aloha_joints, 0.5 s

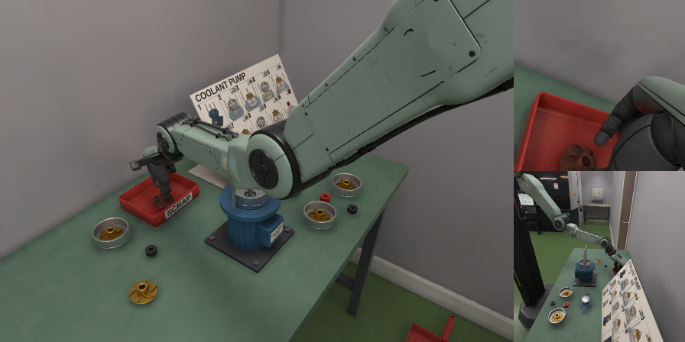R joints 11 33 46 -8 -40 12, 780 -131 59, 4 -2 -100, 95 -32 4, 18, tips 19 31 149, 20 82 150, 8 53 79, -13 50 70. Torso joints 755. Camera 85 327 678, 51 -63 -58, -77 -63 1
[0.186, 0.571, 0.799, -0.143, -0.690, 0.216, 0.16, 0.019, 0.031, 0.149, 0.020, 0.082, 0.150, 0.008, 0.053, 0.079, -0.013, 0.050, 0.070, 0.755]

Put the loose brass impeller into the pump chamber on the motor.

[0.123, 0.355, 1.240, -0.085, -0.917, 0.138, 0.17, 0.020, 0.029, 0.149, 0.020, 0.083, 0.150, 0.008, 0.052, 0.087, -0.013, 0.048, 0.079, 0.755]
